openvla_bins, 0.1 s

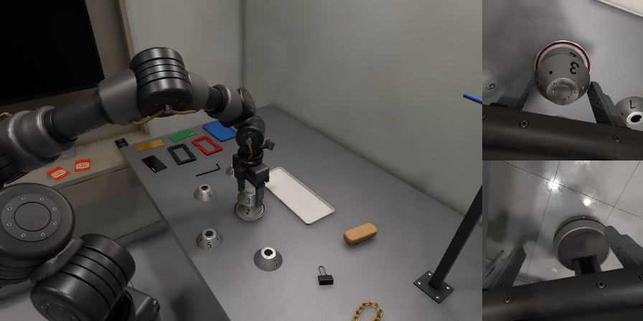R -155 295 438, 0 83 56, -40 52 -76, 110. L 26 100 929, 0 82 57, 58 46 -67, 74. Camera 674, 0 -83 -56

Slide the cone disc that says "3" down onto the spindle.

128 128 128 128 128 128 255 128 129 128 128 128 128 167
